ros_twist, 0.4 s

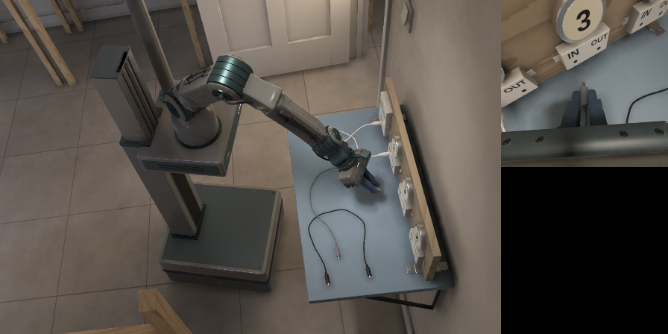R 656 -174 73, 64 -16 -75, -24 -97 0, 11. Camera 635 -1036 1503, -21 52 -83, 97 18 -14

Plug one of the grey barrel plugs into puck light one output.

twist: {linear: {x: -0.022, y: 0.112, z: 0.001}, angular: {x: 0.01, y: -0.01, z: 0.73}}
gripper: {position: 0.000}
